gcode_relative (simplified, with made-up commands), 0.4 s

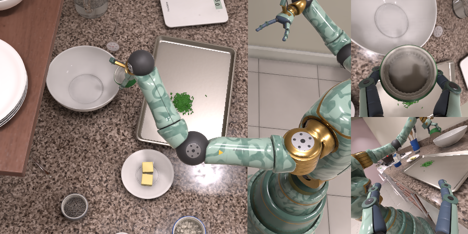R 382 -101 128, -18 98 -9, 91 13 -39, 83, tips 0 -50 96, 0 49 97. L 526 350 141, 42 -6 -91, 45 -86 26, 61, tips 0 36 96, 0 -36 97. Camera -59 804 1337, 30 -35 -89, -64 -76 9

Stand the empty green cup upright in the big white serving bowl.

T2 G91 G1 X36.9 Y40.2 Z-5.8 A13.7 B-8.6 C-1.1 S46.3
